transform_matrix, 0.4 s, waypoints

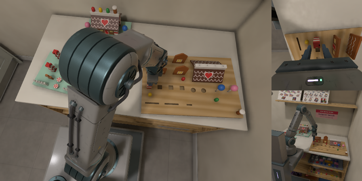R 458 -185 112, 0 0 -100, 100 8 0, 38. Base. Camera 144 -149 797, 34 5 -94, 13 -99 0
matrix: -0.084 0.996 -0.003 0.458 0.996 0.084 -0.002 -0.185 -0.002 -0.003 -1.000 0.112; gripper: 0.038
base: 0.000 0.000 0.000

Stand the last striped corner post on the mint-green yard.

matrix: -0.084 0.996 -0.003 0.458 0.996 0.084 -0.002 -0.185 -0.002 -0.003 -1.000 0.071
